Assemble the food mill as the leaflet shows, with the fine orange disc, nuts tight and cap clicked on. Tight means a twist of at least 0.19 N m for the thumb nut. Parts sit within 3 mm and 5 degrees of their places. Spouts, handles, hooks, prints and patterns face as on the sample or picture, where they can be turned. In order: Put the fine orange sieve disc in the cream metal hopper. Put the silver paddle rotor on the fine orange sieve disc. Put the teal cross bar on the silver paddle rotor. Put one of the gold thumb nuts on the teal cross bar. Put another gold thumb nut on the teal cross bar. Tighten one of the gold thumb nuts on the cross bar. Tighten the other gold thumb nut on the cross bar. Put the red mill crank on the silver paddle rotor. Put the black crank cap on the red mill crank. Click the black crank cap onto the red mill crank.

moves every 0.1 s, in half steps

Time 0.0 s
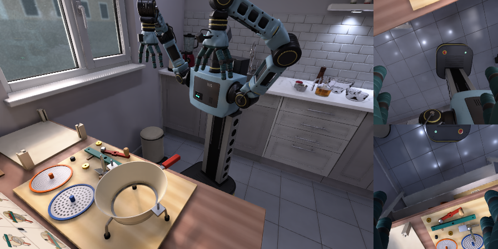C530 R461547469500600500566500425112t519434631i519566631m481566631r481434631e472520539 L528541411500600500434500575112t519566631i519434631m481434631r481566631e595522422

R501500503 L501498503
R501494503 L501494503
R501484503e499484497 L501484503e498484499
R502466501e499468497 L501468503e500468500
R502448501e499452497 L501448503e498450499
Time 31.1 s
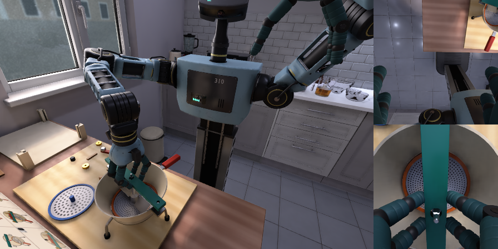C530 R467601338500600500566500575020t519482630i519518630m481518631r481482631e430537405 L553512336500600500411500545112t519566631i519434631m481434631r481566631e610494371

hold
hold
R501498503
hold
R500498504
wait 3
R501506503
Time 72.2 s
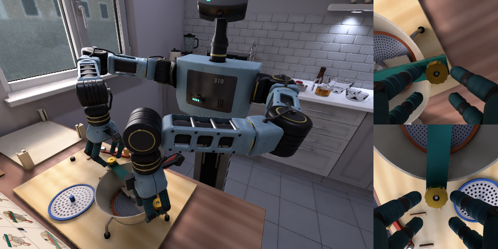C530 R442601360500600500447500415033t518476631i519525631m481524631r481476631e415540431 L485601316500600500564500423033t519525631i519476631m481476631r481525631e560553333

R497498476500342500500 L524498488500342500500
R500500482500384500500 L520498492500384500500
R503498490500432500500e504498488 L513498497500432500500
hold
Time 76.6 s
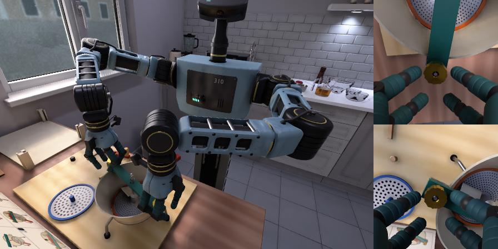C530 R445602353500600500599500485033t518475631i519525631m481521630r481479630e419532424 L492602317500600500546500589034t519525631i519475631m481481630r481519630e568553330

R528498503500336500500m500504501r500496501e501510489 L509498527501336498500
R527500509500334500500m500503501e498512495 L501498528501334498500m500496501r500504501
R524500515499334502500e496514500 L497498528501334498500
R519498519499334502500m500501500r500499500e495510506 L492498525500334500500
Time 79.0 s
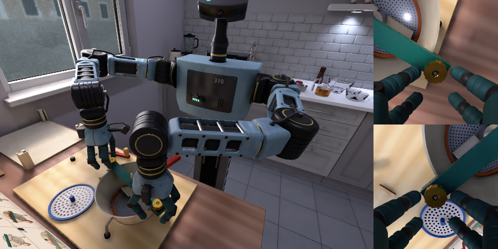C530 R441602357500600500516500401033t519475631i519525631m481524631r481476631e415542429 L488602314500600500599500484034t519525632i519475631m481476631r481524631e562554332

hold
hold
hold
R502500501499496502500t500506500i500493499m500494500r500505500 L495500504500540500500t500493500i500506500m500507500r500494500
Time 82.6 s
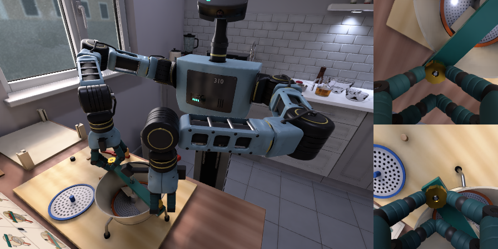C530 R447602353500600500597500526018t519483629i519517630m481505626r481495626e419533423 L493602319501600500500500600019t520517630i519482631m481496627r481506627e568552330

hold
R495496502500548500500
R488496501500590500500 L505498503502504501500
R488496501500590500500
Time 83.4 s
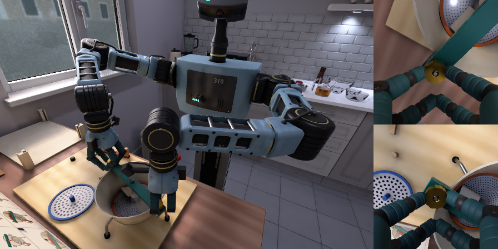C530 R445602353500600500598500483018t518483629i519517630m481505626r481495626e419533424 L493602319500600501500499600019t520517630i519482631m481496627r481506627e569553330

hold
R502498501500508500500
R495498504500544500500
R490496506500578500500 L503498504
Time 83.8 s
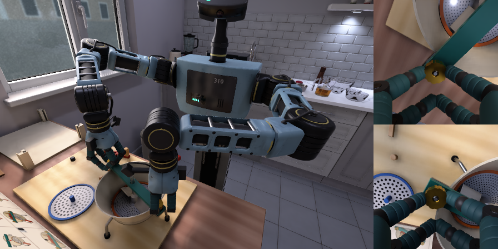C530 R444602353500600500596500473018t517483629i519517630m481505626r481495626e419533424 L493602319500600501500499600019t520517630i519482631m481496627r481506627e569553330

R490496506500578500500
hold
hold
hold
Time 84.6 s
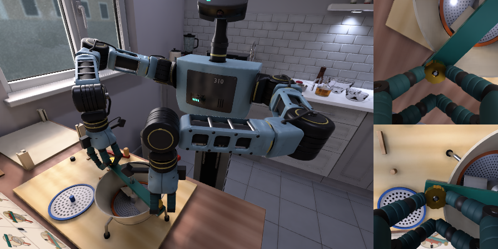C530 R443602353500600500585500447018t517483629i519517630m481505627r481495626e419532425 L493602319500600500500500600019t520517630i519482631m481496627r481506627e569553330

R504496500500492500500t499499500i500501500m500501500r500499500 L504496505500492500500t500501500i500499500m500499500r500501500
Rt500497500i500503500m500503500r500497500 L504496505500492500500t500503500i500497500m500497500r500503500
R504492500t500496500i500505500m500504500r500495500 L503492504t500505500i500496500m500495500r500505500
R504476502502498501500t501493500i500506500m500513502r500487502 L505476503t499508500i500493500m500486502r500512502
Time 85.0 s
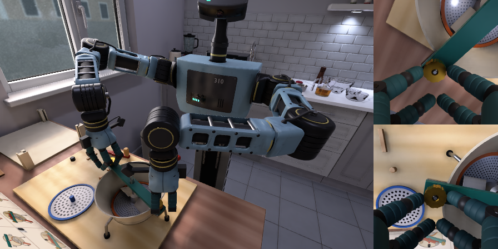C530 R443601353500600500587500450027t517479630i519522630m481509627r481491627e419532425 L493601319501600501496500600028t520521630i519478631m481491628r481510628e569552330

R502462505502494501500t501498501i500500501m500509503r500491503 L511460505t499505501m500485503r500513503
R495456522500480500500t501502501m500508503r500493503e498484521 L538446513i500498500m500487503r500512503
R488460545500460500500t501503501m500504502r500496502 L569440522499502502500t499500500
R478482578500432500500m500504501r500497501 L604436533500504500500m500496501r500505501
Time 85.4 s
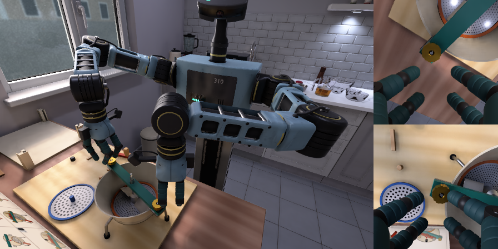C530 R442595357500600500592500461026t518479631i519521631m481518630r481482630e418530428 L499594321500600500497500600035t519525631i519474631m481477631r481523631e573550329

R470506606500408500500r500497501 L630436545500506500500i500501500m500497500
R463532625500390500500 L643442549m500498500
R457550635502380501500 L645452550501506498500
R456564637502376501500 L626468543
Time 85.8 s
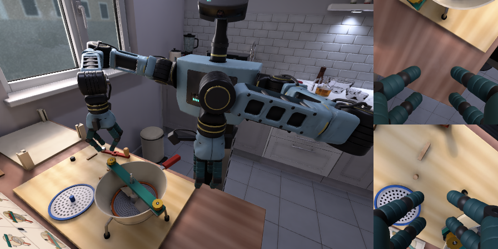C530 R436600375500600499599500517026t518479631i519521631m481520631r481480631e413537446 L520585328499600499500501600034t519525631i519475631m481475631r481525631e592548328

R457572635502376501500 L600486533
R460578635502378501500 L563496521
R460582630502382501500
R463586625502388501500
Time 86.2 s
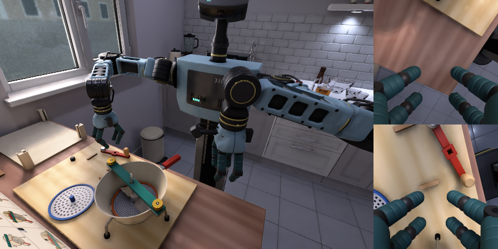C530 R429612395500600499569500573026t518479631i519521631m481520631r481480631e414550468 L530584331500600500500500600034t519525631i519475631m481475631r481525631e604548330

R465586615502398501500 L505500503501502498500
R473576592501420503500
R481562567501442503500
R491540538501466503500 L504500500500500500500
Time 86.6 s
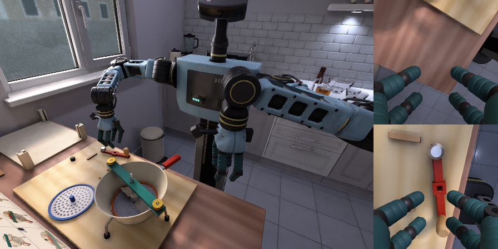C530 R425623409500600499532501595026t518479631i519521631m481520631r481480631e421559485 L530584332500600500501500600034t519525631i519475631m481475631r481525631e604548330

R496522521
R499508506502494501500
R501502503 L502500501
hold
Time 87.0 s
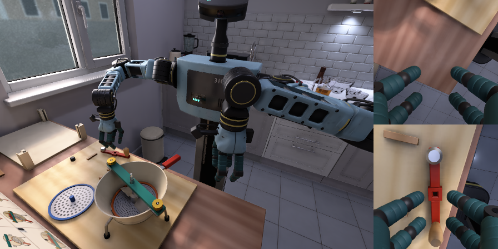C530 R424625410500600500528500596026t518479631i519521631m481520631r481480631e423560486 L530584331500600500501500600034t519525631i519475631m481475631r481525631e604548330

hold
R502518501
R502536501e491486491
R500552500500498500500
R500558500
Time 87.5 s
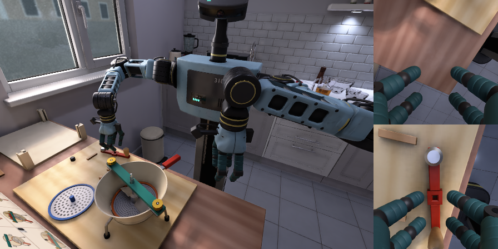C530 R424630410500600500528500596026t518479631i519521631m481520631r481479631e422558485 L530584332500600500501500600034t519525631i519475631m481475631r481525631e604548330

R502554501
R502546501t501504500i500494500m500496500r500505500
R504530502
R502516501t500505500i500494500r500505500
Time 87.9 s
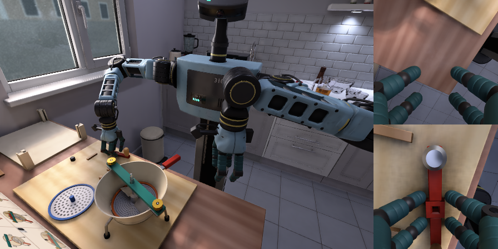C530 R424638410500600500527500596019t519482631i519517631m481518631r481482631e420557482 L530584332500600500501500600034t519525631i519475631m481475631r481525631e604548330

Rt500504500i500495500m500496500r500505500
R502502501t500504500m500496501r500504500
Rt500502500i500499500r500499500
R502498501t500505498i500490496m500493497r500509497
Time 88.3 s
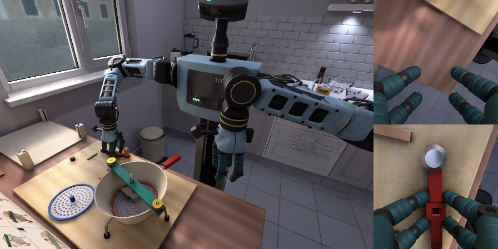C530 R424638410500600500527500596014t519485631i519515632m481516632r481485632e420557482 L530584332500600500501500600034t519525631i519475631m481475631r481525631e604548330

R502480501t500515493i500475487m500478488r500525488
R503454499500498500500t500523487i500464477m500467479r500536477
R511418488500486500500t500521489i500467480m500470482r500533480
R520390474500470500500t500520490m500471483r500531481
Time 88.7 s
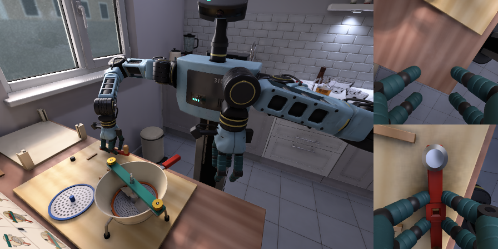C530 R424633410500600500526500597009t519487630i519513631m481513630r481487630e421557484 L530584331501600500501500600034t519525631i519475631m481475631r481525631e604548330

R534376452500446500500t500520490i500467479m500470481r500532480
R544372433500426500500i500466479m500469481
R554380413500406500500
R563388400500390500500
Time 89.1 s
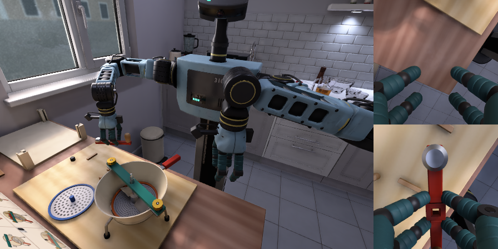C530 R429614401500600500493500600009t519487630i519513631m481513630r481487630e417554476 L530584332500600500501500600034t519525631i519475631m481475631r481525631e604548330

R568400389500378500500
R574410383500372500500
R578420378500366500500
R581428373501362498500e506436341
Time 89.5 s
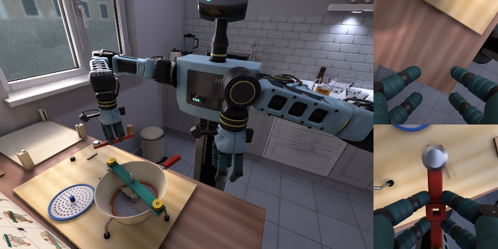C530 R440600383499600500433499574009t519487630i519513631m481513630r481487630e412545454 L530584331501600500501500600034t519525631i519475631m481475631r481525631e604548330

R583436370501358498500
R584444368498356499500
R585454366498352499500
R588464365498352499500
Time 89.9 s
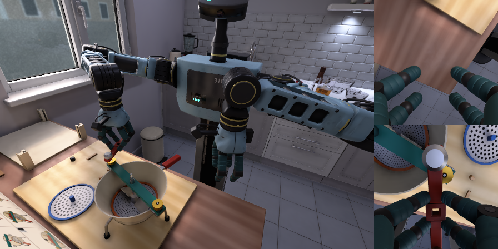C530 R452591363499600501400499507009t519487630i519513631m481513630r481487630e416537430 L530584331501600500501500600034t519525631i519475631m481475631r481525631e604548330

R584478368498354499500
R579492377498364499500e574498374
R564512402498392499500
R545524431496422498500
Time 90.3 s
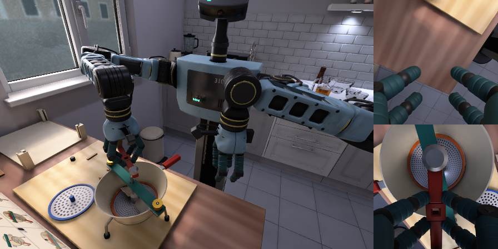C530 R464588343499600501421500439009t519487630i519513631m481513630r481487630e426536409 L530584331500600500501500600034t519525631i519475631m481475631r481525631e604548330

R525524461496454498500
R511516483
hold
hold
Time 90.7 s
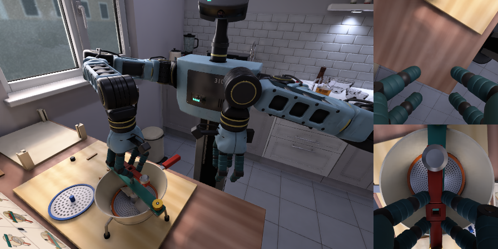C530 R467592338500600500435500424009t519487630i519513631m481513630r481487630e429538405 L530584331500600500501500600034t519525631i519475631m481475631r481525631e604548330

hold
hold
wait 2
R496498503
hold
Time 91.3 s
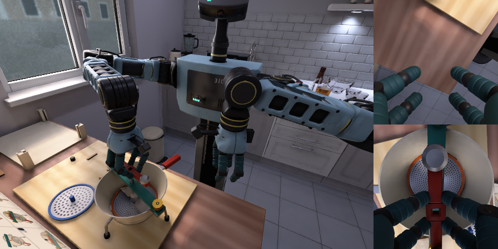C530 R467592338500600500435500424009t519487630i519513631m481513630r481487630e429538405 L530584331500600500501500600034t519525631i519475631m481475631r481525631e604548330

hold
hold
hold
R503512504500504500500
R503522504500506500500
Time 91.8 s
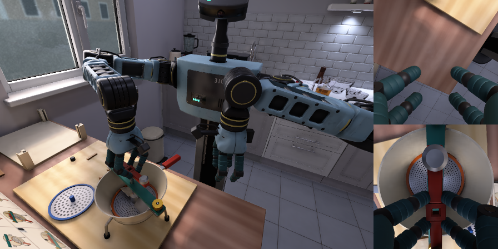C530 R467592338500600500434500425009t519487630i519513631m481513630r481487630e429538405 L530584331500600500501500600034t519525631i519475631m481475631r481525631e604548330

R503530504500506500500
R501530503
R501528503
R501524503
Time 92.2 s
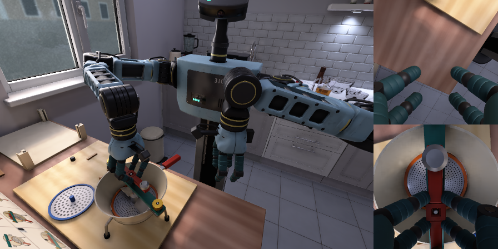C530 R467597338500600500433500426009t519487630i519513631m481513630r481487630e429540405 L530584331500600500501500600034t519525631i519475631m481475631r481525631e604548330

R501516503
hold
hold
hold
hold
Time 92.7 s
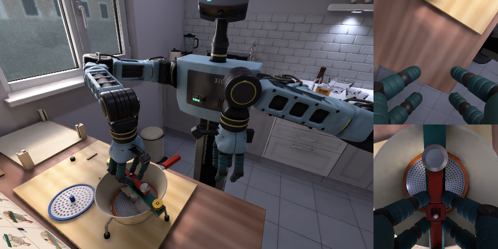C530 R467599338500600500433500426009t519487630i519513631m481513630r481487630e429541405 L530584331500600500501500600034t519525631i519475631m481475631r481525631e604548330

R501500503t500510496i500481491m500483492r500518492
Rt500499500i500499500m500499500r500499500
Rt500498500i500502500m500502500r500498500
R501494503t500497500i500504500m500504500r500496500
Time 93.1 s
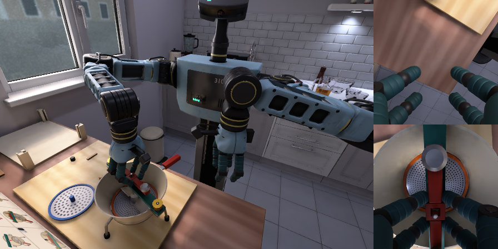C530 R467599338500600500433500426014t519485630i519515631m481515631r481485631e429541405 L530584331500600500501500600034t519525631i519475631m481475631r481525631e604548330

R498478504t500497500i500504500m500504500r500497500
R497456505500502500500t500500499i500500499m500500499r500500499
R486428513500508500500t500496500i500506500m500504500r500495500
R472412524500514500500t500496501m500505500
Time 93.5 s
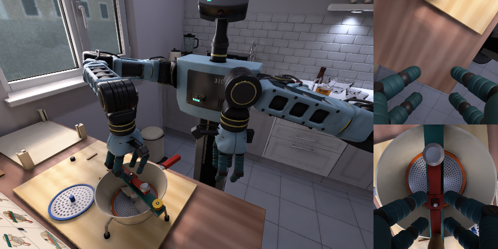C530 R466592339500600500431500427021t519482630i519519631m481518630r481481631e428539406 L530584331500600500501500600034t519525631i519475631m481475631r481525631e604548330

R444414548500528500500t500495502m500505501
R415432569500542500500t500497501r500497500e453476577
R392460586502552501500e443486601
R378488597502558501500
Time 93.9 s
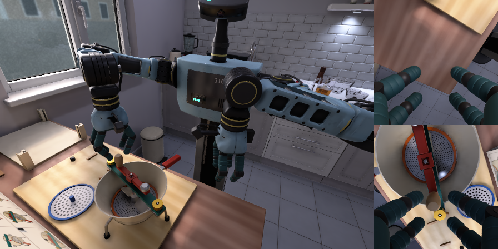C530 R453582349500600499418500443028t519478631i519522631m481522631r481478631e422535416 L530584331500600500501500600034t519525631i519475631m481475631r481525631e604548330

R375510602502562501500
R375528602502562501500
R376540600502562501500
R379550600502562501500
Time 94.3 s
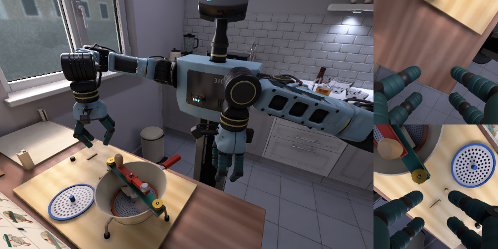C530 R434586364500600499404500473029t519478631i519522631m481522631r481477631e414539435 L530584331500600500501500600034t519525631i519475631m481475631r481525631e604548330

R379558600502560501500
R382564599502560501500
R383570595502558501500
R386574594502558501500
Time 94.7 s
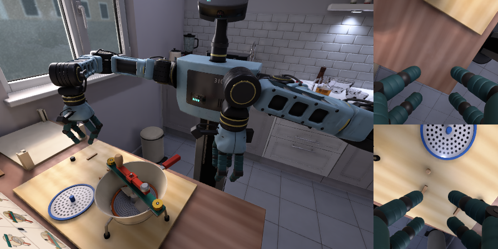C530 R415596378500600499400500505029t519478631i519522631m481522631r481477631e412546453 L530584332500600500501500600034t519525631i519475631m481475631r481525631e604548330

R388580591502556501500
R390584592502554501500
R393590589502552501500
R397594586501552503500
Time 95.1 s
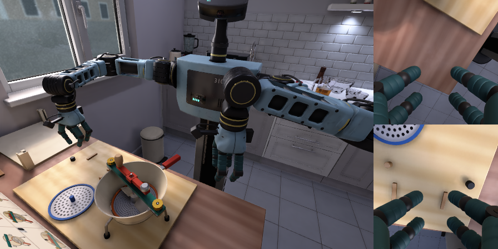C530 R398609392501600500406501533029t519478631i519522631m481522631r481477631e413551466 L530584332500600500501500600034t519525631i519475631m481475631r481525631e604548330

R406600578501548503500
R417602570501542503500
R439596554501532503500
R459580535501520503500
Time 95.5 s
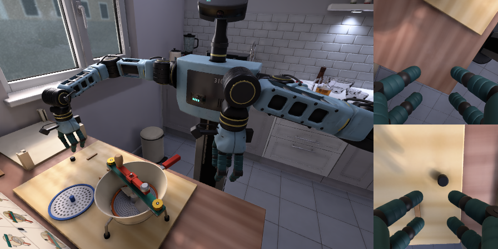C530 R385625402501600501415500553029t519478631i519522631m481522631r481477631e415554471 L530584332500600500501500600034t519525631i519475631m481475631r481525631e604548330

R479552519
R491526509499504502500
R500510504
hold
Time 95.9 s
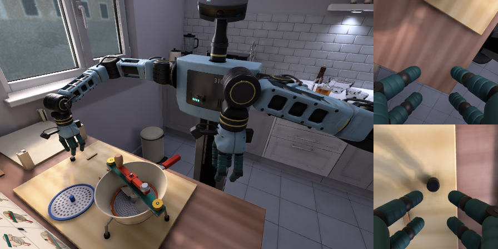C530 R383630404500600500417500556029t519478631i519522631m481522631r481477631e415554471 L530584331500600500501500600034t519525631i519475631m481475631r481525631e604548330

hold
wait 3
R503496499
R505496498
hold
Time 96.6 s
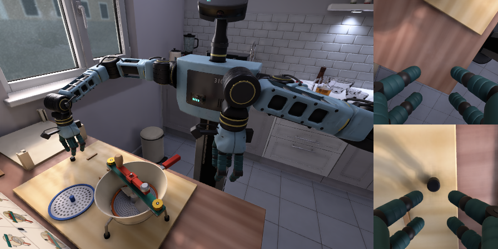C530 R384630404500600500417500556029t519478631i519522631m481522631r481477631e415554471 L530584332500600500501500600034t519525631i519475631m481475631r481525631e604548330

hold
hold
hold
R502516496
R501532494
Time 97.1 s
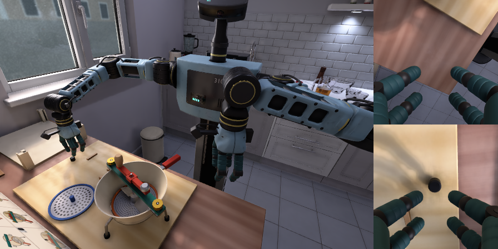C530 R384631403500600500417500556029t519478631i519522631m481522631r481477631e415554471 L530584332500600500501500600034t519525631i519475631m481475631r481525631e604548330

R501544494
R502544496t500505500i500495500m500495500r500504500
R503532499
Rt500505500i500495500m500495500r500504500
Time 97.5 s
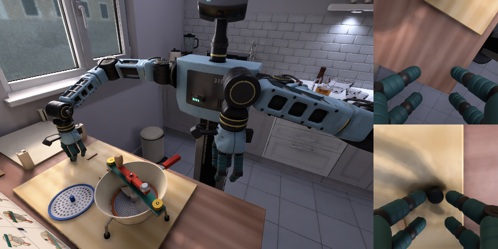C530 R384637402500600501417500556021t519482631i519519631m481518631r481480631e414555468 L530584331500600500501500600034t519525631i519475631m481475631r481525631e604548330

Rt500504500i500495500m500496500r500504500
Rm500497500r500504500
R503500499t500503499i500495499m500495499r500504499
R503496499t500511495i500484493m500485493r500514494
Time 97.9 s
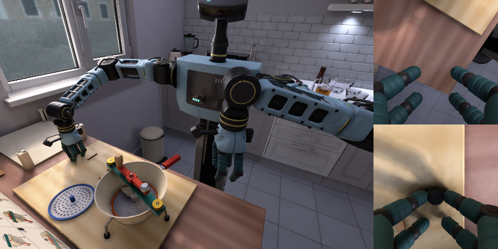C530 R384638402500600500417500556015t519484631i519516631m481514631r481485630e414555468 L530584332500600500501500600034t519525631i519475631m481475631r481525631e604548330

R505480498t500517492i500475487m500476488r500522489
R509458496t500514494i500478489m500483491r500516492
R526432484498496499500t500513495i500480491m500491496r500509496
R548414468498490499500t500512496i500481492m500493497r500508497
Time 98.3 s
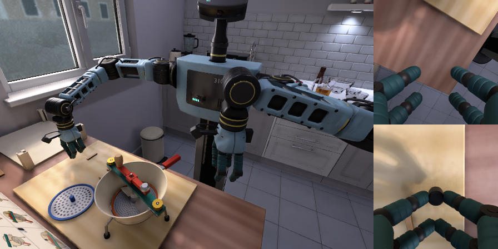C530 R386632401500600500416500555013t519486630i519515631m481505627r481493627e414555469 L530584332501600500501500600034t519525631i519475631m481475631r481525631e604548330

R571402453500484500500t500511496i500482492r500507497
R588398439500480500500i500483493m500494498r500506498e495480479 Le497500501
R598398431500478500500t500509497i500484494m500495498r500505498e491476466 Le497500501
R605400428500478500500i500486495m500497499r500503499e491474452
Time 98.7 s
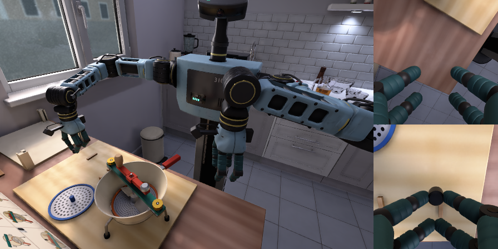C530 R398616392500600499411500546013t519486630i519515631m481505627r481493627e414552468 L530584331501600500501500600034t519525631i519475631m481475631r481525631e604548330

R607402427500476500500t500508497i500487495m500498499r500502499e489470443
R608404425500476500500t500507498i500488496m500499500r500501500
R611408424501476498500t500506498i500490496m500501500r500500501
R615412422501476498500
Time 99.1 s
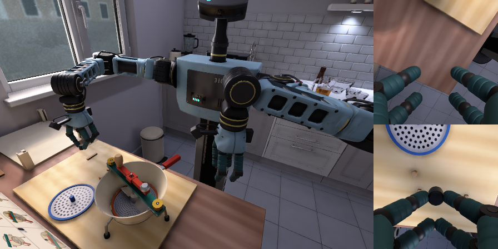C530 R415602380500600499406500534014t519485631i519515631m481506628r481492628e412548458 L530584332501600500501500600034t519525631i519475631m481475631r481525631e604548330

R615416420501474498500t500505499i500491497m500501500r500499500
R618420419500474500500i500492497m500501501
R618424419500474500500t500504499m500501501r500498500
R621428418500474500500i500493498m500502501r500498501e525452387
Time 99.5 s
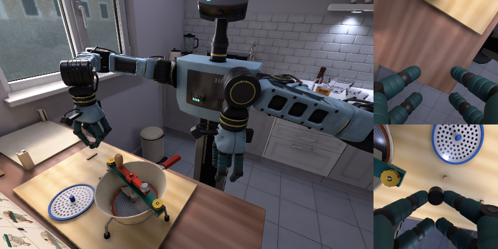C530 R432589367499600500402499521014t519485631i519515631m481508629r481490628e412542443 L530584331501600500501500600034t519525631i519475631m481475631r481525631e604548330

R623436415499472497500t500503499i500494498m500503501r500497501e535450383
R625444414499472497500i500495498r500497501
R628460413498472499500m500503501r500497501
R627478415498472499500m500501500
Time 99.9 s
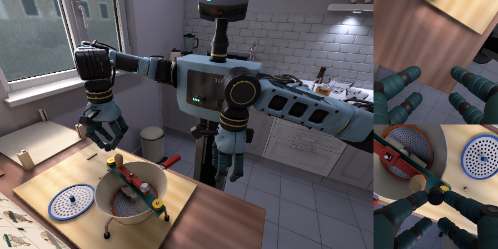C530 R451581353500600500400500506015t519485631i519516631m481510630r481487630e418534425 L530584331500600500501500600034t519525631i519475631m481475631r481525631e604548330

R614510424498476499500t500504499i500493498m500499500r500501500
R594538436498480499500t500505498i500492497m500497499r500503499
R562558458498486499500i500491497
R537564476i500492497
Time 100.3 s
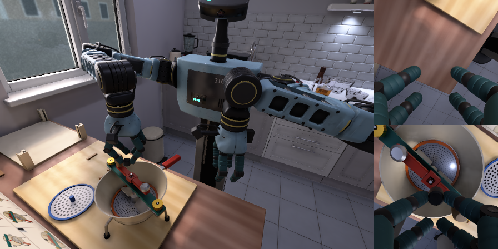C530 R466586343499600501400500495014t519485631i519516631m481508629r481489629e426534410 L530584331500600500501500600034t519525631i519475631m481475631r481525631e604548330

R516548490
R505528498498498499500
hold
hold
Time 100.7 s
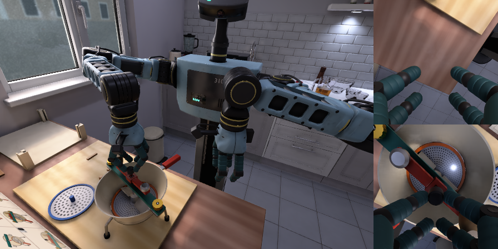C530 R467591342500600500400500494014t519485631i519516631m481508629r481490629e427537408 L530584331500600500501500600034t519525631i519475631m481475631r481525631e604548330

hold
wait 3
R497500505
hold
hold
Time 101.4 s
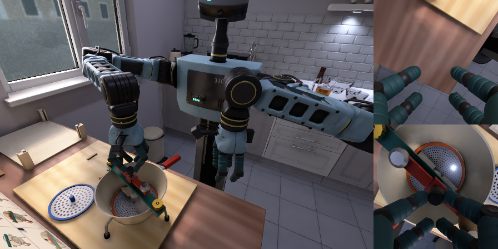C530 R467591343500600500400500494014t519485631i519516631m481508629r481490629e427537408 L530584331500600500501500600034t519525631i519475631m481475631r481525631e604548330

hold
hold
R501506503
R502514505
R502520505
